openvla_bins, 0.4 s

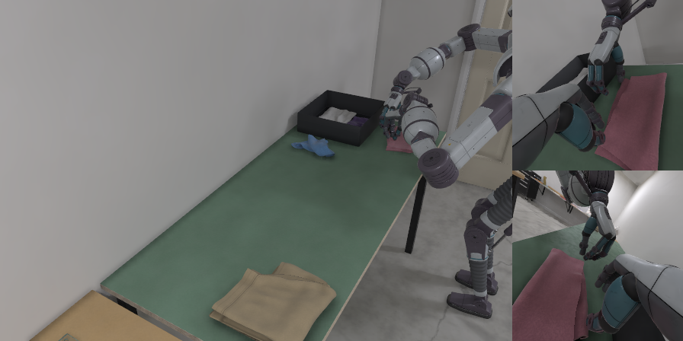R 685 -239 2346, -14 93 34, -60 19 -77, 60, tips 21 18 153, 30 98 154, 6 98 154. L 665 -173 2205, 0 83 55, 47 49 -73, 6, tips 22 -41 154, 30 -67 156, 5 -69 155. Base. Camera 1905, -2 -85 -52

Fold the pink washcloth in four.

128 134 131 128 128 128 130 128 128 128 128 128 128 128 128 128 132 141 139 125 130 128 0 127 124 128 128 128 127 128 130 128 128 128 128
